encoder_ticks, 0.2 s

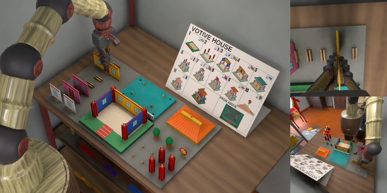R joints -20 46 25 62 0 47 -66, 707 249 78, 0 0 -100, 100 -7 0, 3. Torso joints 254. Base. Camera -306 -777 1461, 52 41 -75, 62 -78 0
1819,2569,2337,2754,2049,2578,1296,3,254,0,0,2048

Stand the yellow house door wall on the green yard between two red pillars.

1819,2562,2336,2757,2049,2582,1296,0,254,0,0,2048
